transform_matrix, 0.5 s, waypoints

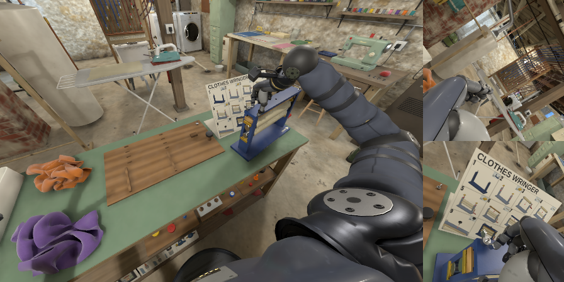R 471 -397 275, 1 0 -100, 97 -25 0, 27, tips 15 20 124, 14 81 126, 6 44 74, -10 40 66, -21 39 60. L 416 339 290, 67 -72 17, -73 -68 -3, 96, tips 15 12 123, 21 -106 124, 4 -106 125, -13 -107 122, -28 -104 102. Base. Head -26 46. Camera 125 -37 582, 63 -30 -72, -43 -90 0
right matrix: 0.250 0.968 0.006 0.471 0.968 -0.250 0.002 -0.397 0.003 0.005 -1.000 0.275; gripper: 0.027; thumb: 0.015 0.020 0.124; index: 0.014 0.081 0.126; middle: 0.006 0.044 0.074; ring: -0.010 0.040 0.066; little: -0.021 0.039 0.060
left matrix: -0.139 -0.729 0.670 0.416 0.103 -0.683 -0.723 0.339 0.985 -0.031 0.171 0.290; gripper: 0.096; thumb: 0.015 0.012 0.123; index: 0.021 -0.106 0.124; middle: 0.004 -0.106 0.125; ring: -0.013 -0.107 0.122; little: -0.028 -0.104 0.102
base: 0.000 0.000 0.000
head: -0.450 0.798

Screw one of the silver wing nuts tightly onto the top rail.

right matrix: 0.378 0.926 0.002 0.467 0.926 -0.378 -0.004 -0.377 -0.002 0.003 -1.000 0.275; gripper: 0.013; index: 0.018 0.055 0.121; little: -0.021 0.039 0.059
left matrix: -0.141 -0.729 0.669 0.414 0.105 -0.683 -0.722 0.340 0.984 -0.032 0.173 0.290
base: 0.000 0.000 -0.001
